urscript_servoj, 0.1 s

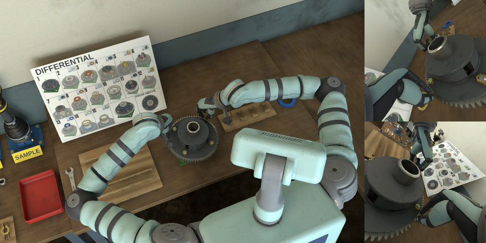R joints 89 56 -70 111 86 -67 55, 527 -47 95, 0 0 -100, 71 70 0, 0, tips 13 30 105, 14 47 105, 5 37 63. L joints 67 56 -44 115 90 -82 46, 519 102 94, 0 0 -100, -70 71 0, 0, tips 13 -31 105, 13 -48 106, 6 -36 63. Torso joints 167. Base. Camera -86 269 1180, 49 -18 -85, -37 -93 -1
servoj([1.5517, 0.9694, -1.2202, 1.9401, 1.4959, -1.1633, 0.9550]) # right
rq_move(255) # right
set_thumb([0.013, 0.030, 0.105]) # right
set_index([0.014, 0.047, 0.105]) # right
set_middle([0.005, 0.037, 0.063]) # right
servoj([1.1759, 0.9860, -0.7714, 2.0091, 1.5718, -1.4319, 0.7978]) # left
rq_move(255) # left
set_thumb([0.013, -0.031, 0.105]) # left
set_index([0.013, -0.048, 0.106]) # left
set_middle([0.006, -0.036, 0.063]) # left
set_torso([0.167])
set_base([0.000, 0.000, 0.0000])

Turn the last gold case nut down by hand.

servoj([1.5759, 0.8924, -1.2269, 1.8533, 1.5002, -1.1699, 0.9425]) # right
set_thumb([0.013, 0.030, 0.104]) # right
servoj([1.1765, 0.9846, -0.7721, 2.0068, 1.5719, -1.4320, 0.7968]) # left
rq_move(254) # left
